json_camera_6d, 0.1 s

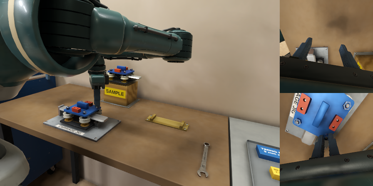R -172 38 728, -6 95 32, -33 -32 89, 12. L -387 -81 842, -6 95 32, 63 -21 75, 70. Base. Camera 365, 6 -95 -32
{"right": {"position": [-0.172, 0.038, 0.728], "rotation": [-0.942, 0.051, -0.330, -0.329, -0.317, 0.890], "gripper": 0.012}, "left": {"position": [-0.387, -0.081, 0.842], "rotation": [-0.772, -0.242, 0.587, 0.633, -0.210, 0.745], "gripper": 0.070}, "base": [0.000, 0.000, 0.000]}

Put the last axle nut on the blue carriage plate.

{"right": {"position": [-0.172, 0.040, 0.729], "rotation": [-0.943, 0.051, -0.330, -0.329, -0.317, 0.890], "gripper": 0.000}, "left": {"position": [-0.387, -0.081, 0.842], "rotation": [-0.772, -0.242, 0.587, 0.633, -0.210, 0.745], "gripper": 0.070}, "base": [0.000, 0.000, 0.000]}
